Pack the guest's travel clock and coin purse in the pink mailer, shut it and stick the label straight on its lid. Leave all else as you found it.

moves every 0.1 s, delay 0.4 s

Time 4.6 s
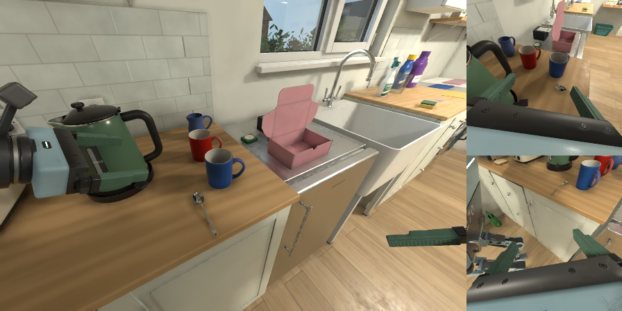C535 R559569270421555525521487597110e631595212 L450550320556545570570520431110e357556247

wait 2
B501498501
B501496502
B501494503
B502492503
B503490504
B504489505
B504487506
B504485507
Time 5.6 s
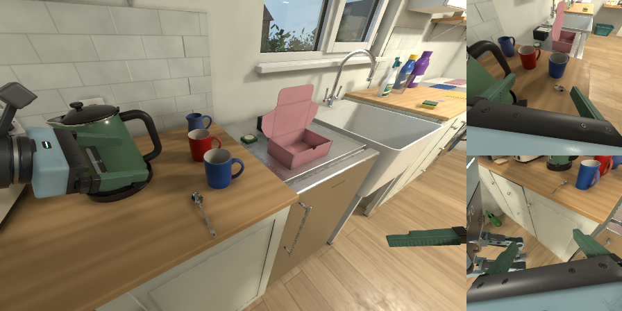C535 R559569270421555525521487597110e631595212 L450550320556545570570520431110e358556247

B505484508
B505482509
B506480509
B506478510
B507477511
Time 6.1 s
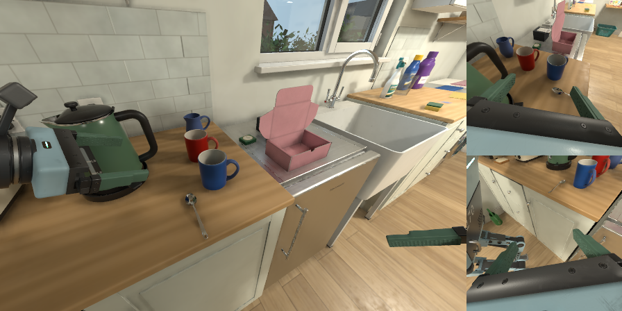C535 R559569270421555525521487597110e631595212 L450550320556545570570520431110e357556247

B507475512
B508474512
B508473513
B509471513
B509470514
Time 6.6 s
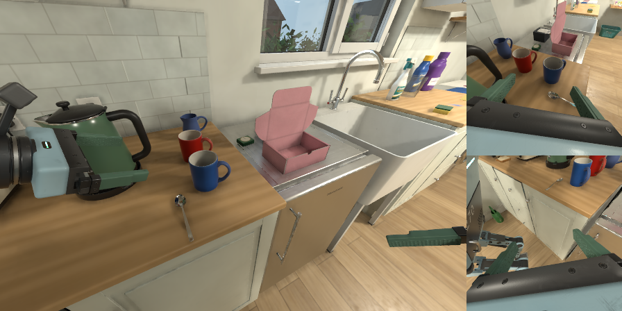C535 R559569270421555525521487597110e631595212 L450550320556545570570520431110e358556247

B509469515
B510467515
B510466516
B510465516
B511465517
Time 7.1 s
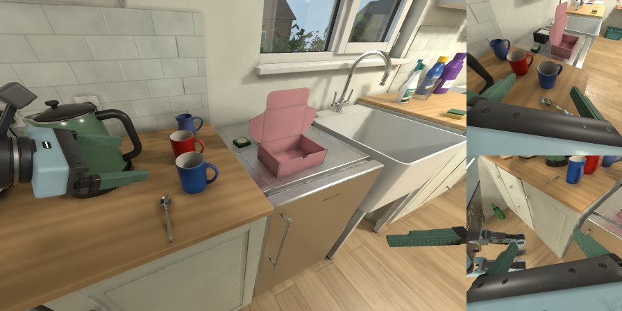C535 R559569270421555525521487597110e631595212 L450550320556545570570520431110e357556247

B511464517
B511463517
B511462517
B512461518
B512461519
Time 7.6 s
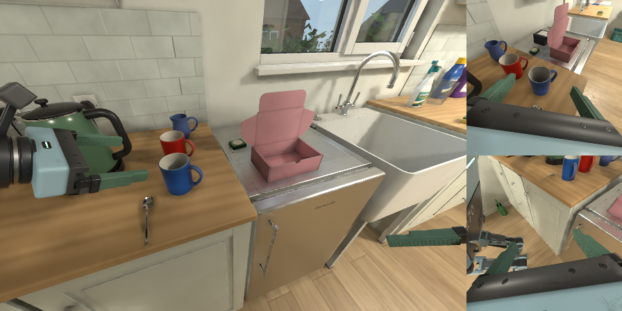C535 R559569270421556525521487597110e631595212 L450550320556545570570520431110e358556247

B512461519
B512460518
B512460518
B512460519
B512459519
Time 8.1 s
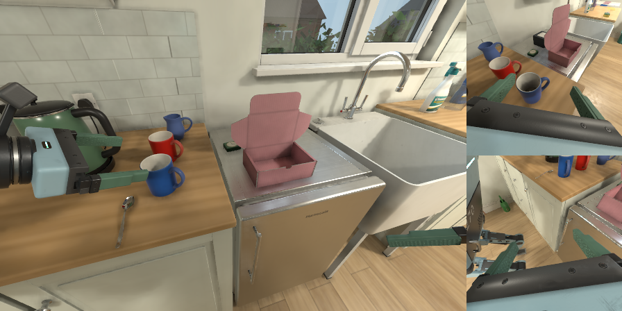C535 R559569270421555525521487597110e630595212 L450550320556545570570520431110e357556247

B512459519
B512460519
B512460519
B512460519
B512461518
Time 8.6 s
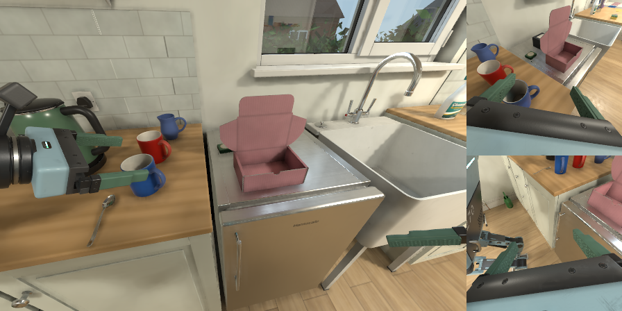C535 R559569270421555525521487597110e631595212 L450550320556545570570520431110e357556247

B512461518
B512461518
B512462518
B511463518
B511464517
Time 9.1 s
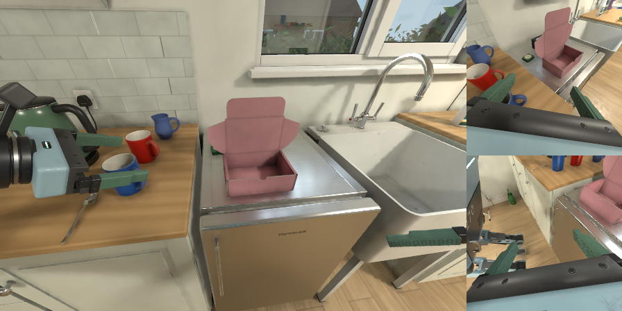C535 R559569270421555525521487597110e631595212 L450550320556545570570520431110e357556247

B511464516
B510465516
B510466516
B510467516
B510468515
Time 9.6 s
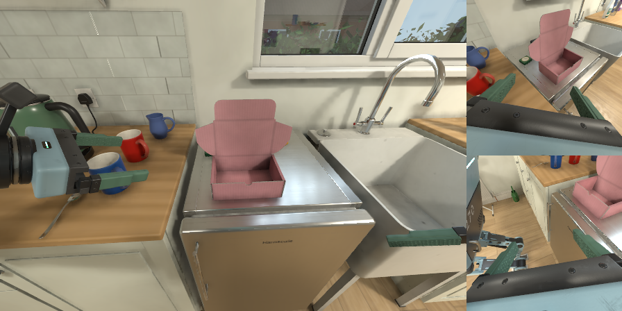C535 R559569270421555525521487597110e631595212 L450550320556545570570520431110e357556247

B509470514
B508471513
B508472513
B508474513
B507476512
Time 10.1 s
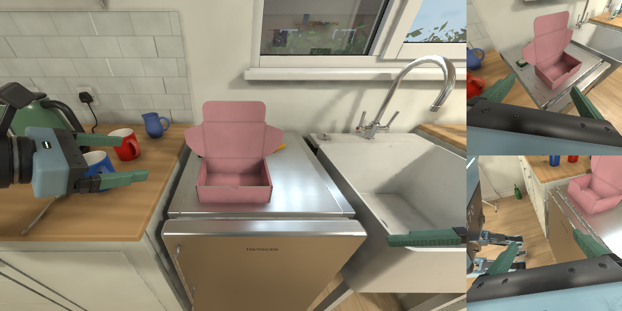C535 R559569270421555525521487597110e630595212 L450550320556545570570520431110e357556247

B507477511
B507478510
B506479509
B505481508
B505483508
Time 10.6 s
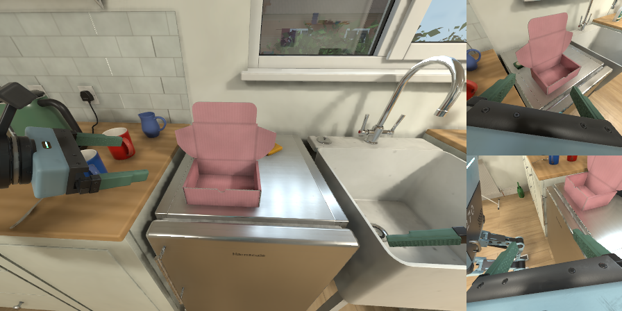C535 R559569270421555525521487597110e631595212 L450550320556545570570520431110e357556247

B504485507
B504487506
B503489505
B503490505
B502492504
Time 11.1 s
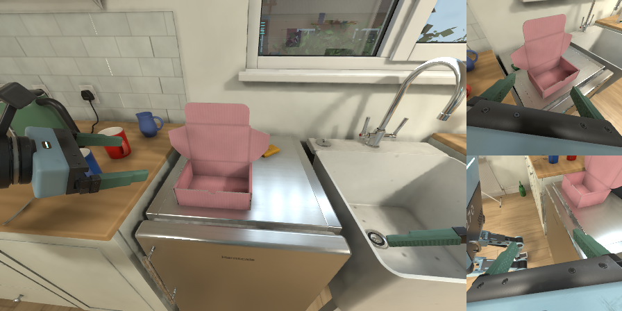C535 R559569270421555525521487597110e631595212 L450550320556545570570520431110e357556247

B502494503
B501496502
hold
hold
hold
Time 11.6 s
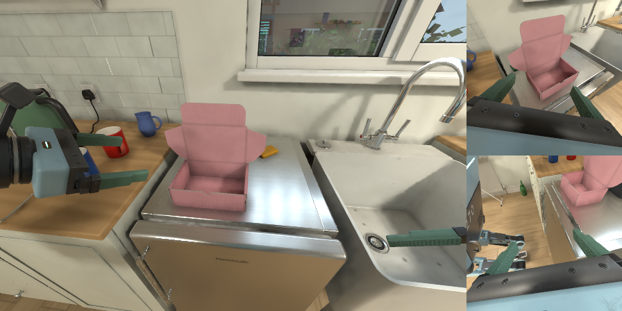C535 R559569270421555525521487597110e630595212 L450550320556545570570520431110e357556247

hold
hold
R498492513499503502500 L495494511498499499500
R495484528497507503500 L488488523495497497500
R495480538496510504500 L484485532493497496500
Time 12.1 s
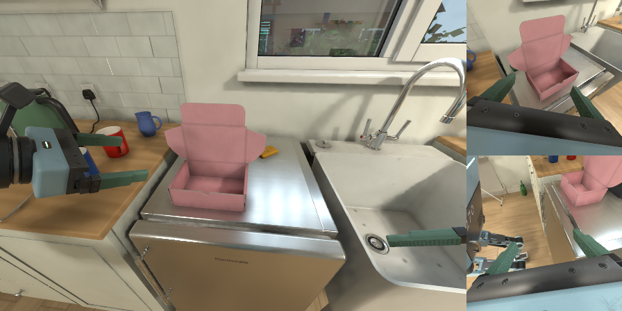C535 R559569270421555525521487597110e631595212 L450550320556545570570520431110e358556247

R496478542495512504500 L482484536493497497500
R496476546494513504500e503477537 L479482537492496498500
R496475548494514504500e494483544 L476481537490495499500
R494474551493515502500e485485554 L474482538490494500500
R491473552492516500500e481480557 L472482537490493501500
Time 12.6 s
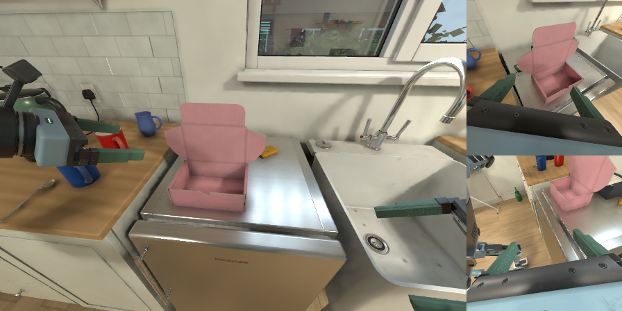C535 R557561285422553533535494594110e635584223 L444544332555549568573510433110e362560257

R490472552492518499500e479473554 L471484535491493503500
R491472551492520497500e477468550 L472485533492492505500
R492474551493521496500 L474487528493492506500
R494476550494522495500 L477489522495493505500
R495478547496523494500 L486494513498495503500
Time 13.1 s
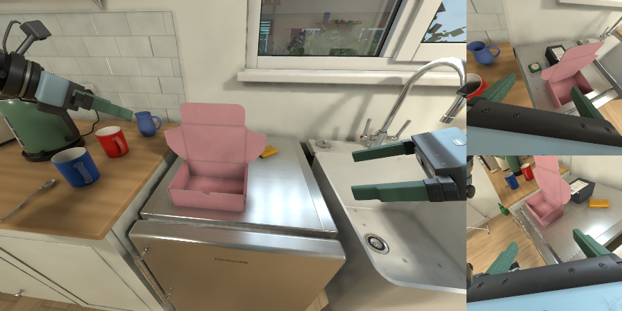C535 R554547312432557546560507580110e628573250 L429534352548561563580499440110e372555273

R495480544498523493500 L495498504
R496481539500521493500 L499500500500499501500
R497483533501519493500
R498490519501512495500
hold
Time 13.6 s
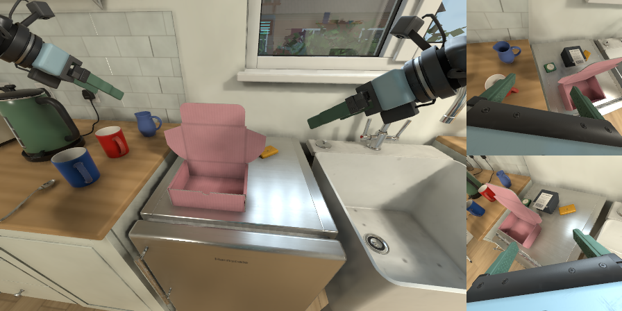C535 R551534338460568562587507549110e613554271 L420529362538569561585500448110e379548280

hold
R500500500
R500499500 L500499501
R499493500e501493499 L499493500e500493499
R500484499e501483497 L500484499501500500500e501486499
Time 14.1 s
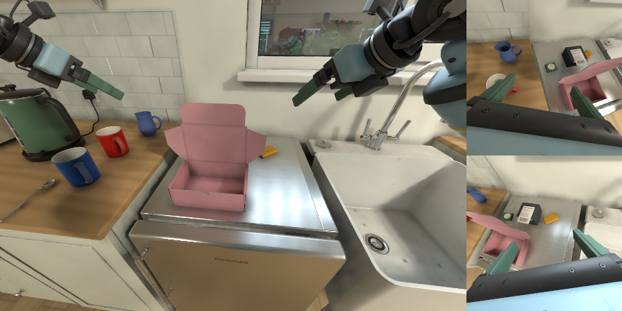C535 R550529347477570568595500532110e606546277 L420529362537570561585500448110e379548280

R500478499e502475495 L500478499e501480498
R500479499e503474494 L500479500e501478497
R500486501e502480495 L500485501e500482498
Re502489497 L500495502499500500500e500490498
R500501502 L500502501e501498501
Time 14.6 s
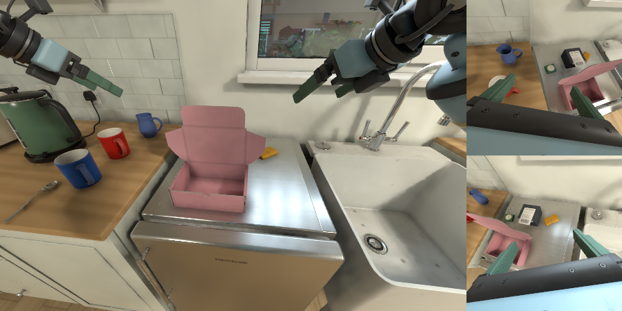C535 R550528348476569568595500533110e607544277 L421528363537569562585501448110e379547281

Le500500500
R500501500
hold
hold
B506502500
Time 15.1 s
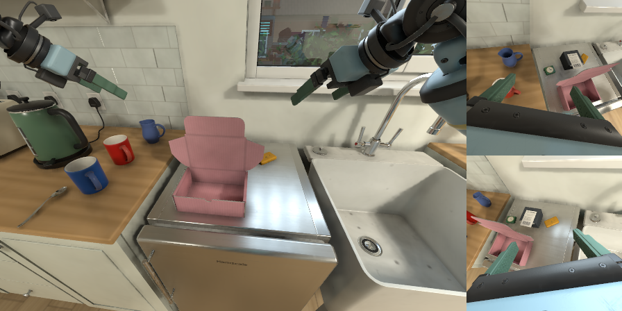C535 R550530350476570568595500532110e608544277 L421530365537570561585500448110e380548282

B518506499
B533511498
B545514497
B549515497
B545514497
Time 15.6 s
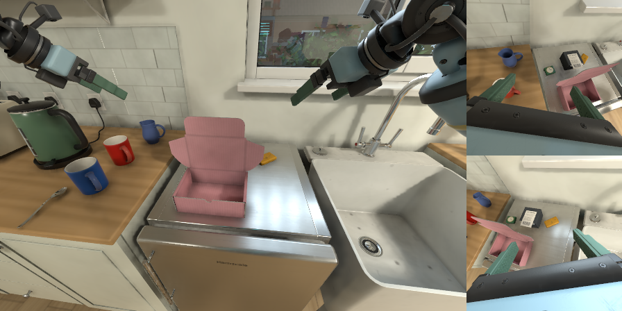C535 R550530350476569568595500533110e607544279 L421529365537569562585501448110e379548284

B534511498
B519507499
hold
hold
hold
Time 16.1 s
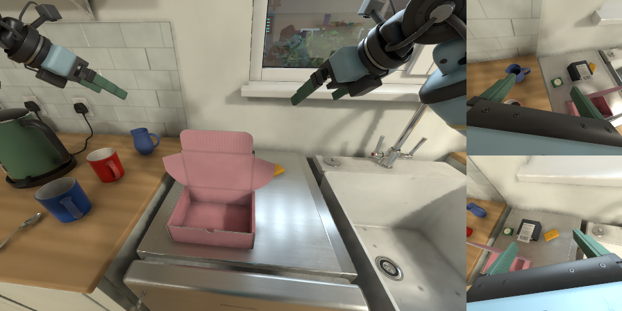C535 R550530350476570568595500532110e608544276 L421530365537570561585500448110e380548281

hold
hold
hold
hold
hold
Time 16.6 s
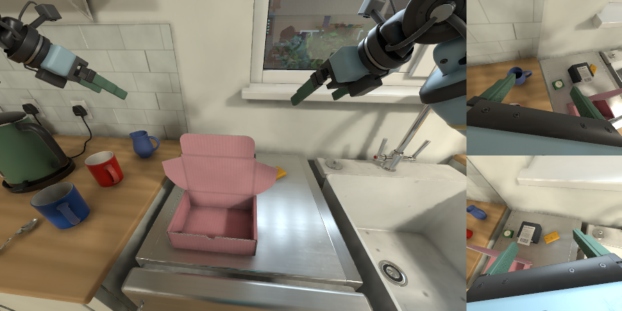C535 R550530350476569568595500533110e607544277 L421530365537569562585500448110e379548283

hold
hold
R499515505499498499500
R497532510497497498500
R497546515495496498500
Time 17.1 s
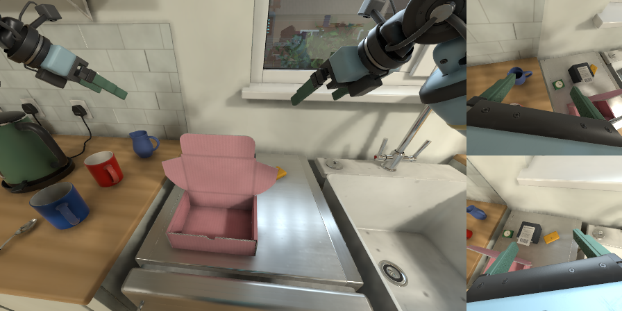C535 R550530350476569568595500533110e608544277 L421530365537569562585500448110e379548282

R496554518495495498500
R495557519495494498500
R495557518495494497500
R495556518495494497500
R496557518495494497500
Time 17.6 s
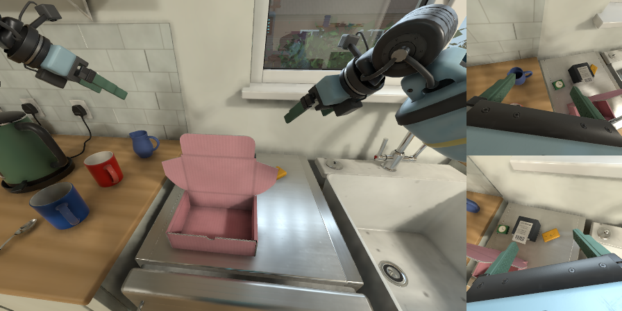C535 R549548356475574562592500538110e607553277 L421530365537569562585500448110e379548282

R496556519495495497500
R496555518495495497500
R497546515495496498500
R498536511496496499500
R498520506
